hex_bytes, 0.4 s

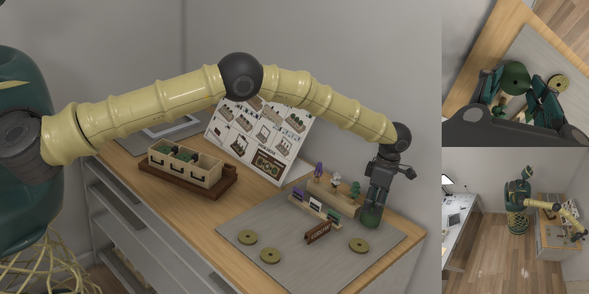R 495 831 1050, -1 100 1, -49 0 -87, 57. Base. Camera 915, 2 53 85, 100 -4 0

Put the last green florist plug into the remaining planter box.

7ED7F7428800800800938800800800
